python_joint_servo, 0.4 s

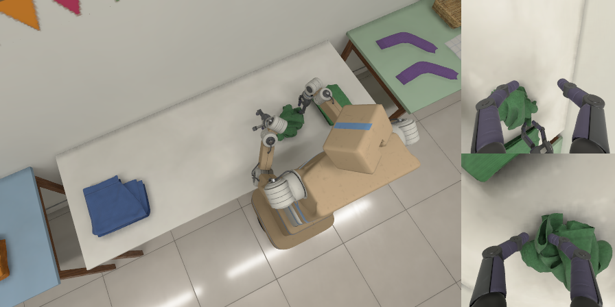R joints 30 -8 -5 73 -7 -100 -140, 468 -177 62, 5 7 -100, -91 42 -1, 31, tips 0 -24 146, 0 24 146. L joints 22 -2 -28 117 -23 -109 -131, 436 117 207, 53 0 -85, 85 1 53, 66, tips 0 41 146, 0 -41 147. Torso joints 568. Base. Camera -77 506 1512, 30 -12 -94, -43 -90 -2
right.servo_j([0.527, -0.143, -0.079, 1.268, -0.122, -1.740, -2.447])
right.gripper.move(0.031)
right.move_thumb(0.000, -0.024, 0.146)
right.move_index(0.000, 0.024, 0.146)
left.servo_j([0.384, -0.042, -0.495, 2.034, -0.394, -1.911, -2.278])
left.gripper.move(0.066)
left.move_thumb(0.000, 0.041, 0.146)
left.move_index(0.000, -0.041, 0.147)
torso.move(0.568)
base.move(0.000, 0.000, 0.000)

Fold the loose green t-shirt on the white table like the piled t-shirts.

right.servo_j([0.533, -0.149, -0.092, 1.250, -0.119, -1.728, -2.435])
right.gripper.move(0.004)
right.move_thumb(0.000, -0.016, 0.144)
right.move_index(0.000, 0.013, 0.144)
left.move_thumb(0.000, 0.042, 0.146)
left.move_index(0.000, -0.041, 0.146)
